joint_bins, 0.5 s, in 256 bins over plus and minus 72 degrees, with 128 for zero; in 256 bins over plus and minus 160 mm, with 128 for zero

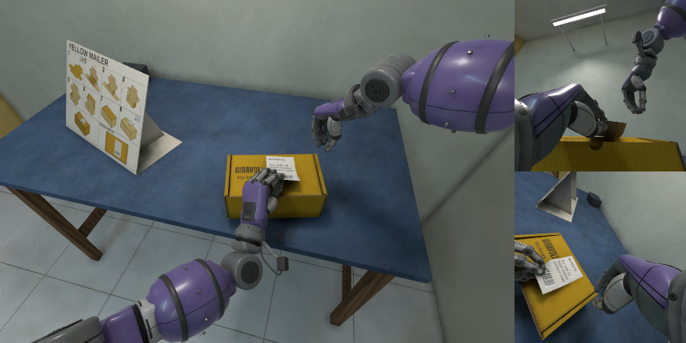R joints 110 40 -108 81 85 -41 15, 601 -163 177, -7 -5 -100, 87 49 -9, 10, tips 15 35 124, 21 59 126, 4 59 125, -12 61 122. L joints 40 14 -64 75 -106 -52 160, 531 -52 128, 81 -53 -23, -43 -28 -86, 0, tips 16 -42 124, 22 -52 125, 5 -53 125, -12 -46 120. Torso joints 481. Base. Head 0 48. Camera 139 0 590, 67 0 -74, 0 -100 0

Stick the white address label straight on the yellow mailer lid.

128 128 128 128 128 128 128 27 128 128 128 128 128 128 128 128 128 128 128 128 128 128 128 127 128 128 129 0 129 124 126 128 130 127 128 130 127 128 128 128 128 128 128 128 128 128
